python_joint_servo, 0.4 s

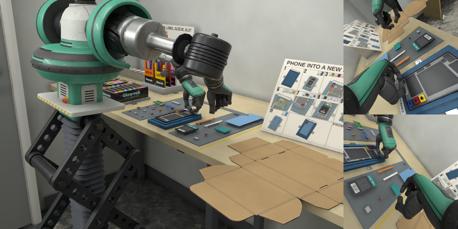R joints 35 85 -54 133 50 -43 34, 389 -231 95, 1 0 -100, 90 43 1, 2, tips 17 34 107, 18 60 108, 6 43 75, -10 40 66, -21 39 60. L joints 79 28 -101 83 104 -41 -43, 469 -22 30, 1 0 -100, -6 100 0, 0, tips 18 -35 106, 19 -55 108, 6 -44 65, -10 -41 58, -21 -41 52. Torso joints 306. Base. Camera -534 -1125 522, 59 74 -32, 78 -63 -1
right.servo_j([0.613, 1.486, -0.948, 2.322, 0.876, -0.749, 0.592])
right.gripper.move(0.002)
right.move_thumb(0.017, 0.034, 0.107)
right.move_index(0.018, 0.060, 0.108)
right.move_middle(0.006, 0.043, 0.075)
right.move_ring(-0.010, 0.040, 0.066)
right.move_little(-0.021, 0.039, 0.060)
left.servo_j([1.386, 0.485, -1.759, 1.456, 1.819, -0.709, -0.750])
left.gripper.move(0.000)
left.move_thumb(0.018, -0.035, 0.106)
left.move_index(0.019, -0.055, 0.108)
left.move_middle(0.006, -0.044, 0.065)
left.move_ring(-0.010, -0.041, 0.058)
left.move_little(-0.021, -0.041, 0.052)
torso.move(0.306)
base.move(0.000, 0.000, 0.000)

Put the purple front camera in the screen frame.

right.gripper.move(0.003)
right.move_thumb(0.017, 0.033, 0.107)
right.move_index(0.018, 0.059, 0.108)
right.move_middle(0.006, 0.044, 0.074)
right.move_ring(-0.009, 0.040, 0.066)
left.servo_j([1.369, 0.481, -1.757, 1.439, 1.818, -0.703, -0.768])
left.move_thumb(0.018, -0.036, 0.106)
left.move_index(0.019, -0.054, 0.108)
left.move_ring(-0.010, -0.042, 0.058)
